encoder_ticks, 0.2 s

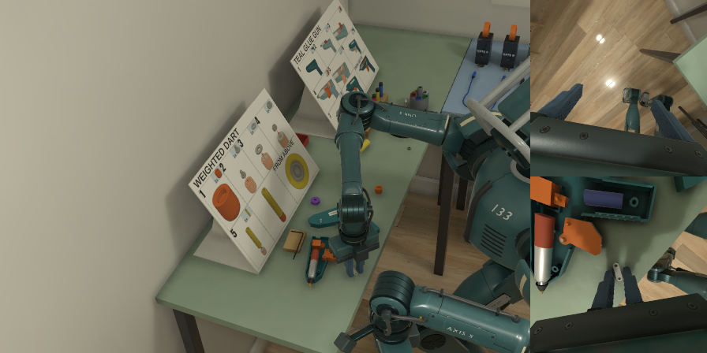R joints 103 26 -104 107 -81 79 -25, 406 -65 833, -1 -1 -100, -97 -24 1, 16. L joints 144 54 -126 90 119 -100 29, 440 346 1043, 0 0 -100, 0 -100 0, 110. Torso joints 262. Base. Camera 637 961 2068, -3 -76 -65, -99 13 -10
3221,2347,860,3270,1129,2945,1758,16,3683,2666,614,3072,3397,905,2374,110,262,0,0,2048

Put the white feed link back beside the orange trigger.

3221,2347,860,3270,1129,2946,1758,11,3683,2666,614,3072,3397,905,2374,110,262,0,0,2048
